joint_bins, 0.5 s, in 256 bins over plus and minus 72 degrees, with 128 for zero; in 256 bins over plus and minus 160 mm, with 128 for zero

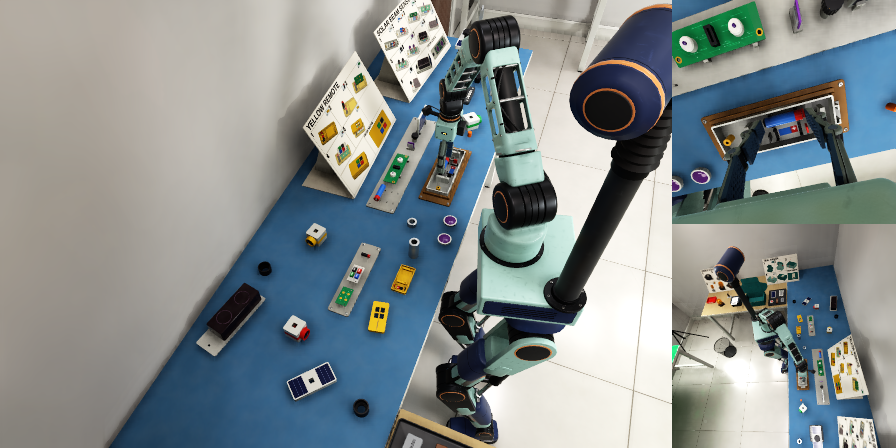R joints 69 44 -1 104 2 32 -57, 199 -460 848, 0 0 -100, -24 -97 0, 73. Torso joints 396. Base. Camera 231 797 2036, 18 -61 -77, -98 -19 -8

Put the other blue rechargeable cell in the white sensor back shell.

117 120 127 133 128 132 138 146 128 128 128 128
